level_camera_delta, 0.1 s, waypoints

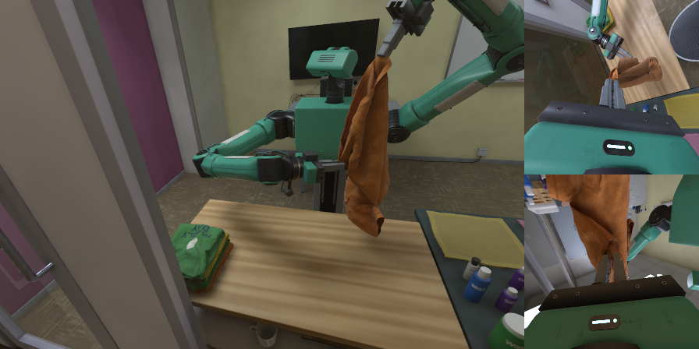R 203 338 651, 97 10 20, -20 -1 98, 9. L 295 47 668, -53 83 -17, 70 54 46, 2. Base. Camera 1458, -3 48 88, 100 7 0

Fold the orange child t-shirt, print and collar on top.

R500499501499500500501 L500500500500500500498 B500501500
